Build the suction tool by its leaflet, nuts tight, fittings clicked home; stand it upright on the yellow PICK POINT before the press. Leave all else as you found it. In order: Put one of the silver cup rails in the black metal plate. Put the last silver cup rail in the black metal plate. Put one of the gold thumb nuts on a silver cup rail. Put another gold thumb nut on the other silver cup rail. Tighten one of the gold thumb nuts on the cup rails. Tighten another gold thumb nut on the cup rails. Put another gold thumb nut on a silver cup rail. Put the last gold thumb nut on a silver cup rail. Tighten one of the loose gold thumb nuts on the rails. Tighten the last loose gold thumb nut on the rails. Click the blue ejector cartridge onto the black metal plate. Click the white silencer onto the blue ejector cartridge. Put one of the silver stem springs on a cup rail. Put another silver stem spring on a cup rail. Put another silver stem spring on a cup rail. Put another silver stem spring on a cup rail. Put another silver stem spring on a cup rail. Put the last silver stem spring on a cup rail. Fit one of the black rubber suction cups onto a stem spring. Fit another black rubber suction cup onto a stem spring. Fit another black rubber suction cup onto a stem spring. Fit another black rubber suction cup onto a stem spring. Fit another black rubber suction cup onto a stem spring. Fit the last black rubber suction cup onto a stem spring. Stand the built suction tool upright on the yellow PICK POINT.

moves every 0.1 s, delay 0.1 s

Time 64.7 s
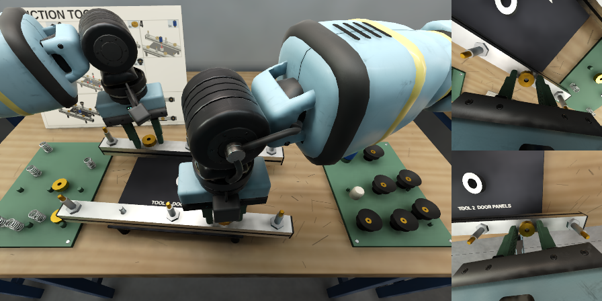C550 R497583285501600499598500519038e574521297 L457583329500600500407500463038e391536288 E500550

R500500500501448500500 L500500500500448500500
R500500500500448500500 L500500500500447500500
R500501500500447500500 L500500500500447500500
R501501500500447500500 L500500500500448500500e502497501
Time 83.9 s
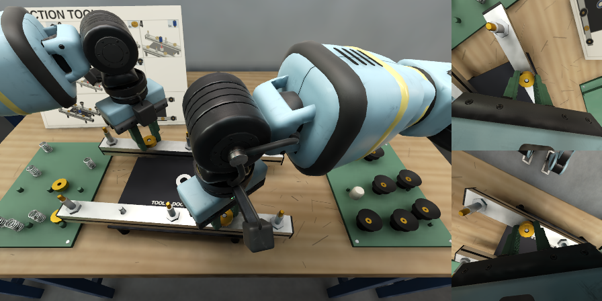C550 R497584285500600499414500449027e574534299 L457583329500600500574500567027e391535288 E500550

R500500500500553500500 L500500499500553500500
R500500500500553500500 L500500499500553500500e500499500
R500500500500553500500e499492499 L500500499500553500500
R500500500500553500500 L500500499500552500500
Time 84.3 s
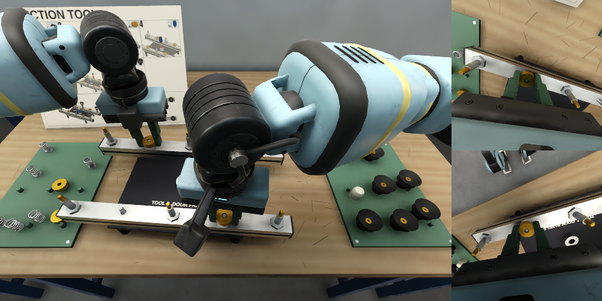C550 R497584285500600500403500525027e574532298 L457584329500600500600500494027e391535288 E500550

R500500500499554500500 L499500499500553500500
R500500500499553500500 L499500499500553500500
R500500500500553500500 L499500499500552500500
R500500500500553500500e500493499 L499500499500552500500e499499500
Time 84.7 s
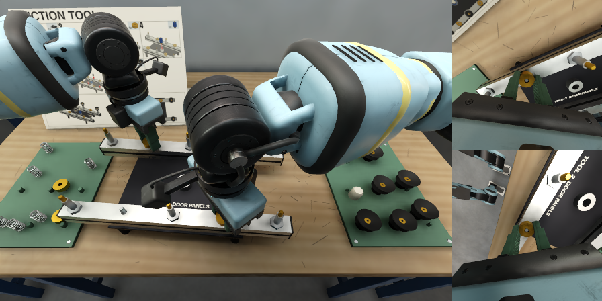C550 R497584285500600500450500587027e574531298 L457584329500600500567500425027e391536288 E500550

R500500500500553500500 L499500500500553500500
R500500500499553500500 L499500500500553500500
R500500500499553500500e500493499 L499500500500553500500
R500500500499552500500 L499500500500551500500e500498500
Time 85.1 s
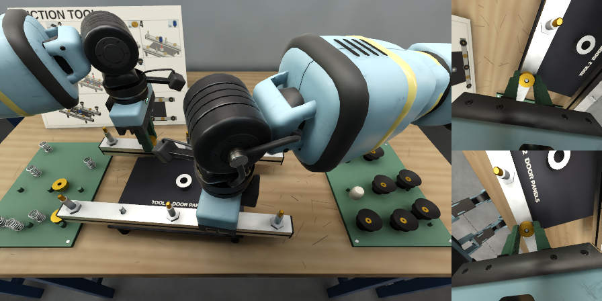C550 R497584285500600500526500596027e574528298 L457584329500600500494500400027e392536288 E500550

R500500500499544500500 L499500500500543500500
R500500500499535500500 L499500500500534500500
R500500500499531500500 L499500500500531500500
R500500500500531500500 L499500501500531500500
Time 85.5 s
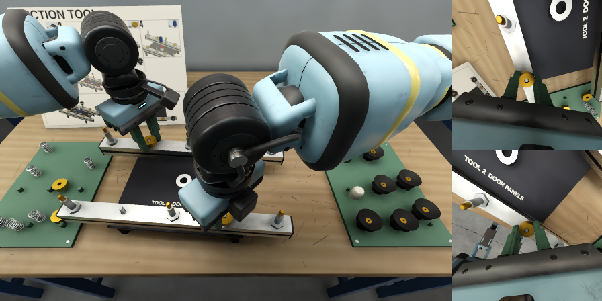C550 R497584285500600499580500560027e574525298 L457584329500600500434500425027e391536288 E500550

R500499500500532500500 L499500501500531500500
R500499501500532500500 L499500501500531500500e500497500
R499500501500532500500 L499500501501531500500
R500500501500530500500 L499500500501530500500
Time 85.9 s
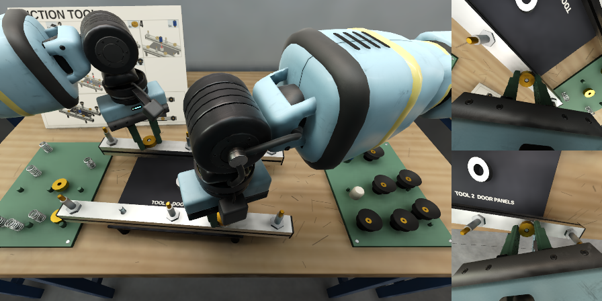C550 R497584285500600500598500519029e574524297 L457584329500600500409500460029e391536288 E500550

R500500500500519500500 L500500499500520500500
hold
hold
hold
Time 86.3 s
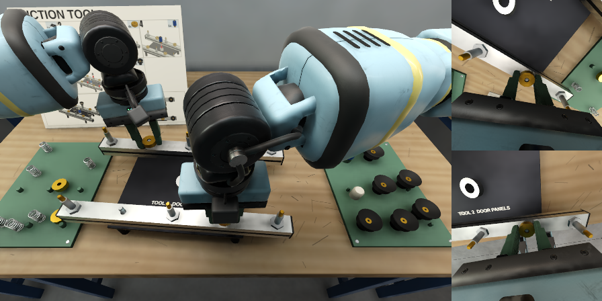C550 R497584285500600500600500503029e574523297 L457583329500600500403500475029e391536288 E500550

R500500500500501500515 L500500500500501501515
hold
hold
L500500500
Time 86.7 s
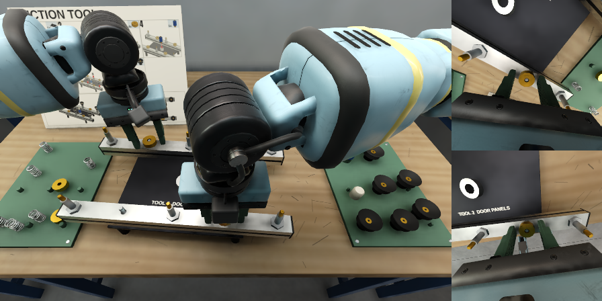C550 R497584285500600500600500502044e574523297 L457583329499600500403499476044e392536288 E500550

R500494500500499500500e500494500 L500495500
R500485500500498500500e500489498 L500487500500499500500e500498500
R502478500500495500500e503487497 L499481499500494500500e499491499
R506474501500490500503 L496482498500488500503e496489497
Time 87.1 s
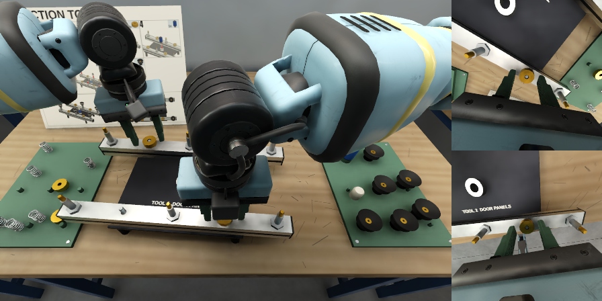C550 R498580285500600500600500504044e574521297 L457580329500600500403499474044e392536288 E500550

R512473503500485500500 L491482497500484500500e493490495
R520476504500483499500 L486485495500483500500e490493493
R530480506500483499500 L480487493500482500500e485493489
R538484507500483500500 L474489491500482500500
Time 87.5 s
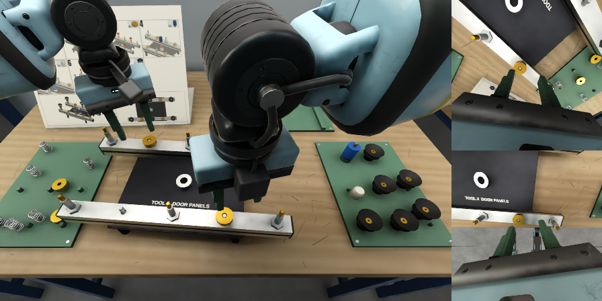C550 R506568287501600500596499529047e584516294 L451572327500600500414500449047e387531285 E500550

R544490508499483500500 L469492489500482500500
R548494509500484500500 L463494487500482500500
R549497510500484500500 L459496486499482500500
R550499510500484499500 L457498485499482500500
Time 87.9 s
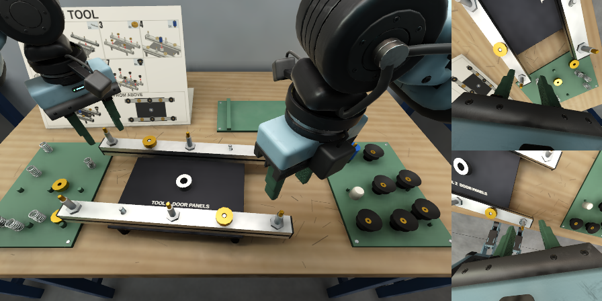C550 R524565290500600500587500549047e599519288 L437570323500600500428500430047e379531278 E500550

R550500510500484499500 L460502486500482500500
R549500510500483499500 L464505487500482500500
R549500510500483500500e535509468 L468507489500482500500e481501473
R550500511500483500500e535509466 L471510490499482500500
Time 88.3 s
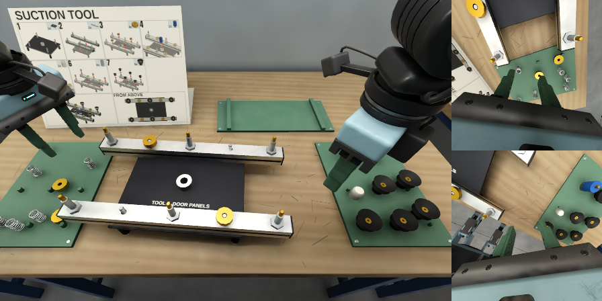C550 R545565295500600499572500569047e617525277 L421571317500600500450500414047e367533265 E500550

R550500510500483499500e530509467 L475513491499482500500
R550500510500483499500e527509467 L479517492500482501500
R550500510500483500500 L482520494500482501500
R550500510500483500500 L486521495500483500500
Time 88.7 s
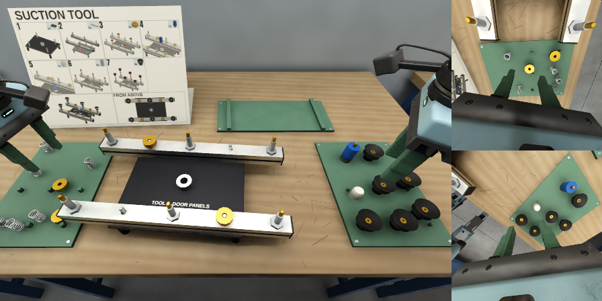C550 R567564299500600499553501585047e630528262 L410577313500600500475500403047e361534256 E500550

R548500510500484499500 L489523496500483500500
R544500509500485499500 L492525497500483500500
R537500508500487499500 L496523499500486500500
R528499506501490499500 L498518499500490500500
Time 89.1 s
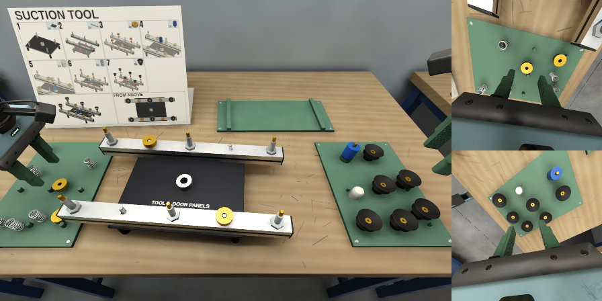C550 R589564303500600499530501595047e638532248 L406588312500600500502500400047e359538250 E500550

R516500503501494500500 L499511500500494500500
R506500501
hold
hold
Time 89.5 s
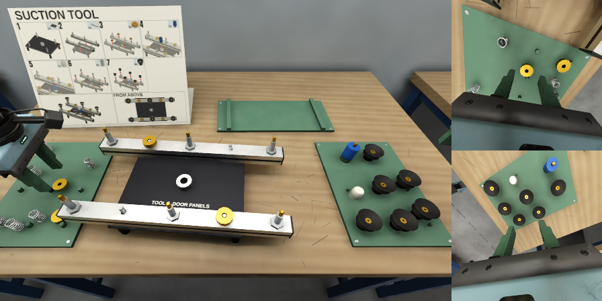C550 R593564304500600500525500597047e639533246 L406591312500600500508500400047e359539250 E500550

hold
R500500500
R500500500500499500500 L500502500
R500500500500492500500 L501510500
R500501500500486500500 L501519500
